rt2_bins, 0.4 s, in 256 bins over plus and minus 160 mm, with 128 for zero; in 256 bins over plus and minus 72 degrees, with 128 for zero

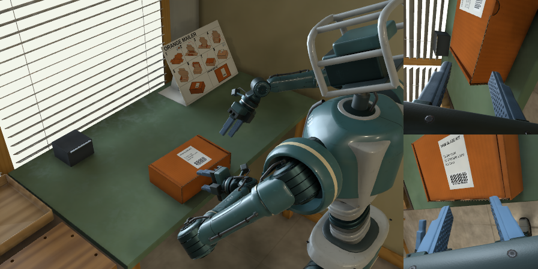R 523 -115 180, 25 55 -79, 0 -82 -57, 50. L 463 89 117, 93 -1 -38, -38 1 -93, 50. Base. Camera -294 950 1165, 53 -60 -60, -75 -66 0

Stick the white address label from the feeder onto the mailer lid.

1 128 128 128 128 128 128 140 128 128 128 128 128 128 139 128 128 128
